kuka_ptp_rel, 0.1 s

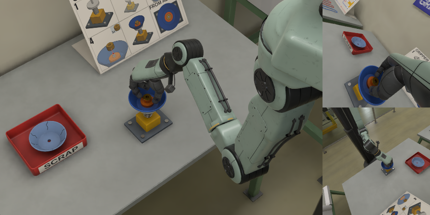R joints 29 6 105 23 -82 -39, 556 -154 146, 0 -1 -100, 98 21 0, 20, tips 19 29 149, 20 83 150, 8 53 89, -13 49 79. Torso joints 828. Base. Camera -127 683 1442, 37 -50 -78, -81 -59 -1

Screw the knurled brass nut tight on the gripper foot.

PTP_REL {A1 0.90, A2 2.09, A3 -2.76, A4 3.25, A5 -3.57, A6 -7.39}
GRIP(18.4)
SET_thumb({thumb_x 0.4, thumb_y 2.7, thumb_z 0.0})
SET_index({index_x 0.3, index_y -2.6, index_z -0.1})
